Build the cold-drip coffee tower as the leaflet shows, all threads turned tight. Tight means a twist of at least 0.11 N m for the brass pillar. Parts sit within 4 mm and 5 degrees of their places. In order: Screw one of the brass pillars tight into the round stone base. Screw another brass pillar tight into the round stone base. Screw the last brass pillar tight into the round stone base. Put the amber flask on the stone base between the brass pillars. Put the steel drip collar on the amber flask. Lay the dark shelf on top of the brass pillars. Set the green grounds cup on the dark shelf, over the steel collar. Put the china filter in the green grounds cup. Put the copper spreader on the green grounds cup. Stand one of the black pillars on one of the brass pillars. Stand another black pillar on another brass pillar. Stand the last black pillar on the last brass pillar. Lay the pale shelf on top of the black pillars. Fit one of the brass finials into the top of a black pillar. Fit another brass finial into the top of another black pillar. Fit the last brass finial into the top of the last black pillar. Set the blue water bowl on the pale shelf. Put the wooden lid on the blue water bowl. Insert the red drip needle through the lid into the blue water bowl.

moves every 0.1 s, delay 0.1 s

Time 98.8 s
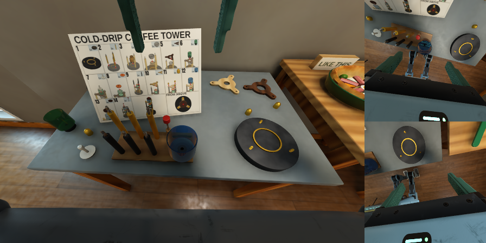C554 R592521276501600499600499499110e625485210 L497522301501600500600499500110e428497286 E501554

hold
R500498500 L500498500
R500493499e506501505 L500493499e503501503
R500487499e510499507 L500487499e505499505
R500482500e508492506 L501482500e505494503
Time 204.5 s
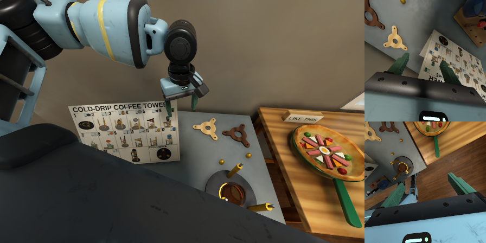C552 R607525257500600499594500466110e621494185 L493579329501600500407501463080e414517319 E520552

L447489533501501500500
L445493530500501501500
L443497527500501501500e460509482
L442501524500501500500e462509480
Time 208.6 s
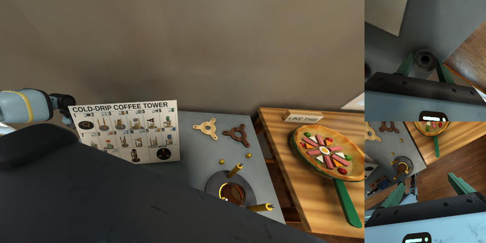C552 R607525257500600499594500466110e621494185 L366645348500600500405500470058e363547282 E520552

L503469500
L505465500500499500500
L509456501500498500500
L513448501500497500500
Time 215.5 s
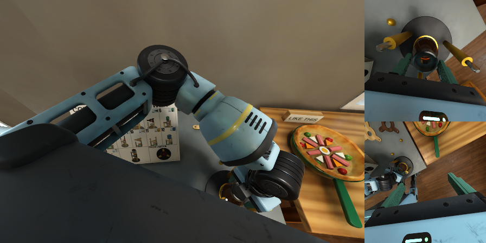C552 R607525257500600499594500465110e621494185 L547619268500600500542500409068e488537308 E520552

R503505500502504503500
R504506500503505505500e503508493
R505508500503507507500e504510491
R505510500504509508500e506513491
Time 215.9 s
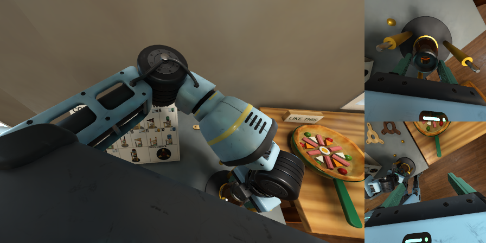C552 R609528257493600503590508458110e623497182 L547619268500600500542500409068e488537308 E520552

R506511501504510510500e508516490
R506514502504511512500e509519490
R506516504505512513500e509522490
R504517505505512514500e509525490
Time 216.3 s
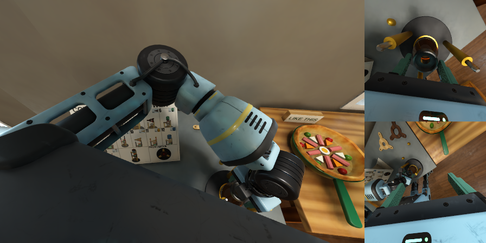C552 R611533258479597511581523446110e627506178 L547619268500600500542500409068e488537308 E520552

R503519507504513516500e510528491
R501520509504514518500e510530493
R499521512504514520500e510533495
R496522515503513521500e510536498
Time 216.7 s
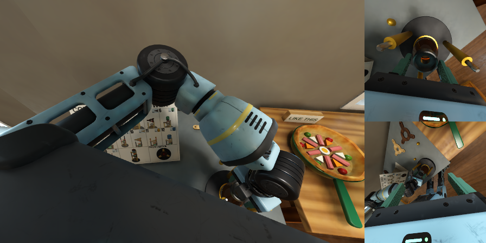C552 R612542261459588523560545434110e631519175 L547619268500600500542500409068e488537308 E520552

R494522518502513522500e510538502
R490522520500512523500
R485521523499511524500e508539509
R482521526498510523500e508541512
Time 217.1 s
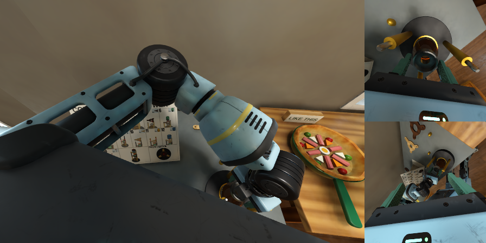C552 R608552269437570535527561426110e635536177 L547619268500600500542500409068e488537308 E520552

R481520527498507521500e506538518
R483521526498503516500e504534521
R485524525499499509500e503531525
R487526523501495502500e502525529
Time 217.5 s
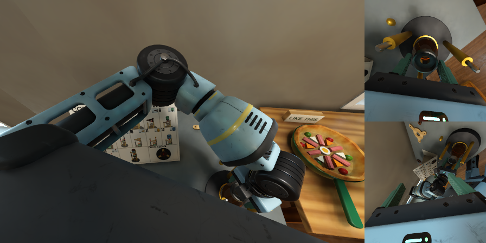C552 R600561281423551538503563423110e637552186 L547619268500600500542500409068e488537308 E520552

R488527522501492497500e501521532
R487524522502490493500e500516535
R485524523502489491500e499511538
R483522523501488490500e498506539
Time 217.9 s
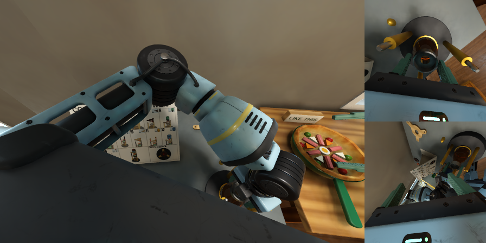C552 R593574292422556527520564426110e637559201 L547619268500600500542500409068e488537308 E520552

R482519523501487488500e497501540
R482518523501487487500e495497540
R483516522501488486500e494493539
R485513520501488485500e493489537
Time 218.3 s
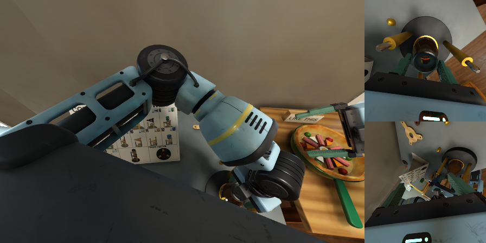C552 R585582302429570513545559433110e635558220 L547619268500600500542500409068e488537308 E520552

R487512519501488484500e492486536
R490508518502488483500e491482534
R493507517501489483500e489480532
R497504516501490483500e489479529
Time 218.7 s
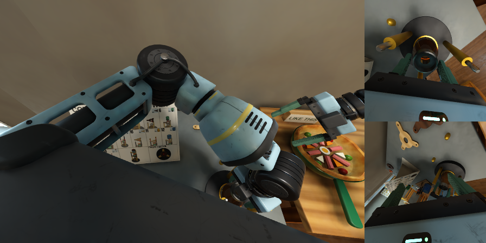C552 R581586310447585503570545445110e630551235 L547619268500600500542500409068e488537308 E520552

R500502515501491483500e489478525
R502501514501492483500e488478523
R503496514501493483500e488477520
R504497511501494484500e489479517
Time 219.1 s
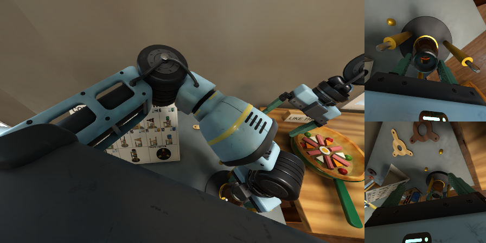C552 R581586316467595499584529455110e625541245 L547619268500600500542500409068e488537308 E520552

R506496510501494486500e490481514
R507493510501495487500e490480511
R507494508501497488500e491485510
R506494507501497490500e492487508
